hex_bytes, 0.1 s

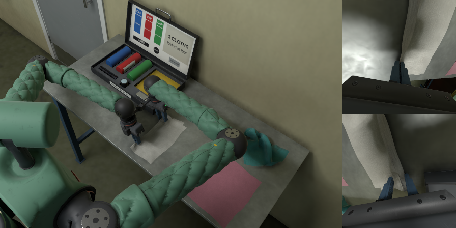R 2 1292 972, 24 95 -19, -73 30 61, 30. L -115 1293 831, 24 95 -19, 73 -31 -61, 2. Base. Camera 1317, 3 79 61, 100 -3 0

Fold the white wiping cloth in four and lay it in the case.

7FF8057E9800800800BA1800800800800800800F47800800800
